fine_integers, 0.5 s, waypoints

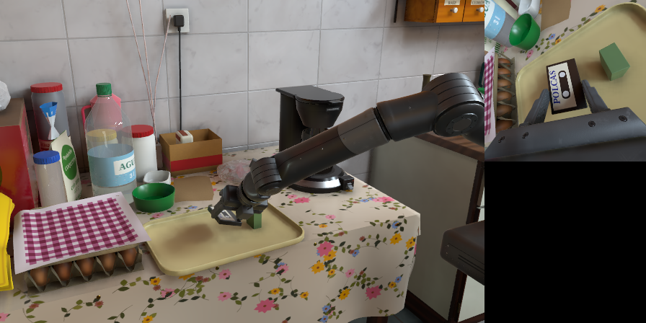R 380 721 69, 68 19 -71, -4 -95 -30, 63. Camera -602 1100 605, 86 -37 -34, -40 -92 0
37980,72145,6903,-26756,2186,-10359,6309

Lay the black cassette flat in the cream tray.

37777,72803,3240,-28850,-773,-11867,6000
